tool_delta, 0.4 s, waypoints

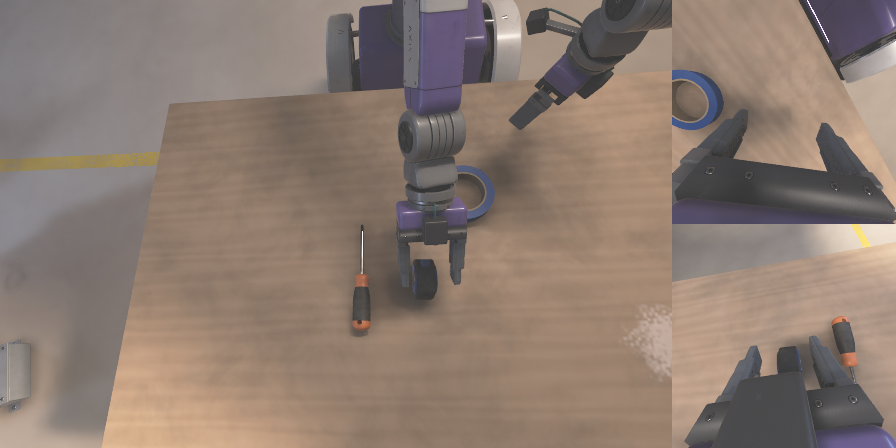R 81 558 87, 3 67 -74, -100 0 -4, 68. L 294 554 392, -12 99 13, 72 0 69, 94. Camera 1122, -12 95 30, 99 12 0

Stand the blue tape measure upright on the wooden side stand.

R476501522496504503484 L500500500
